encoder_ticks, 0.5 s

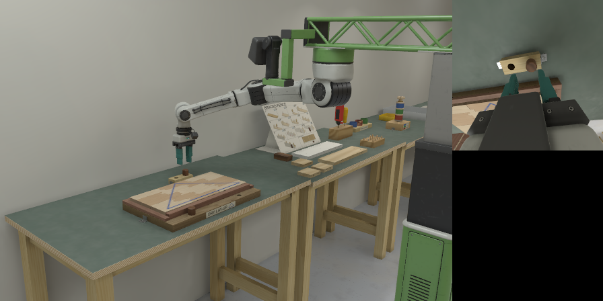R joints 13 84 -104 66 90 -74 51, 966 147 100, 0 1 -100, 4 -100 -1, 44. Torso joints 503. Base. Camera -535 1408 677, 68 -69 -26, -71 -70 1
2197,3000,860,2796,3077,1204,2630,44,503,0,0,2048

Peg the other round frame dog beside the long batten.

2183,2994,868,2741,3079,1200,2590,44,503,0,0,2048
